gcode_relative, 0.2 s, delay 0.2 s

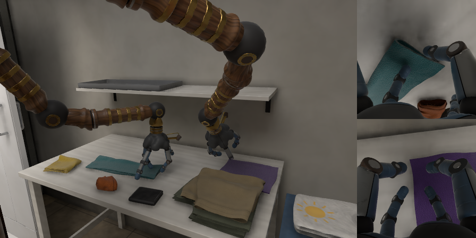R 872 -315 94, 66 -10 -75, -62 -62 -47, 60, tips 0 -40 179, 40 0 179, 0 40 179, -40 0 179. L 670 -29 31, 0 6 -100, -3 -100 -6, 44, tips 0 32 179, 146 0 158, 0 -31 179, -146 0 157. Base. Camera -216 -629 545, 85 45 -25, 46 -89 -3

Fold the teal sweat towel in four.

T1 G91 G1 X0.0 Y0.0 Z0.0 A0.0 B0.0 C0.0 S59.8
T2 G91 G1 X-0.4 Y0.4 Z-1.9 A0.0 B0.0 C0.0 S43.9
